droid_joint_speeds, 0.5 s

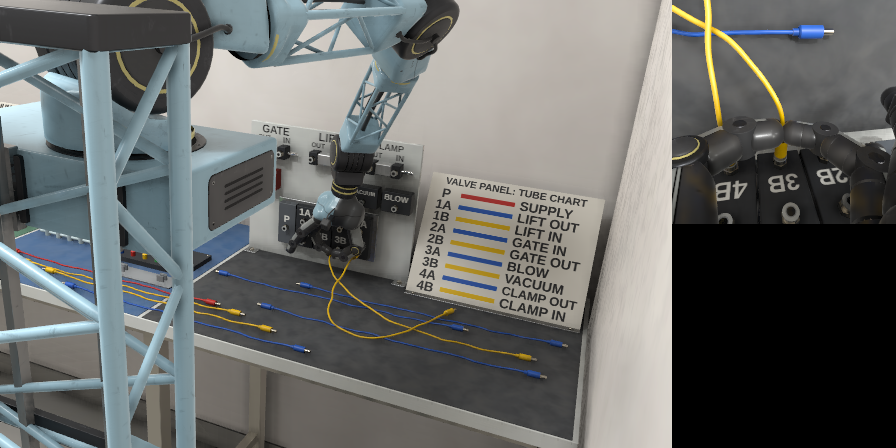R joints 22 82 39 76 -59 31 -52, 862 64 919, 16 17 -97, 2 98 18, 0, tips 0 -12 159, 30 95 177, 0 7 161, -30 95 176. Torso joints 827. Camera -487 -442 1528, 88 33 -34, 37 -93 6

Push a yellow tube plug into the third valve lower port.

[0.00, -0.03, -0.03, 0.06, -0.01, -0.05, 0.05, 1.00, 0.000, 0.000, 0.000, 0.000, 0.000, 0.000, 0.000, 0.000, 0.000, 0.000, 0.000, 0.000, 0.000]
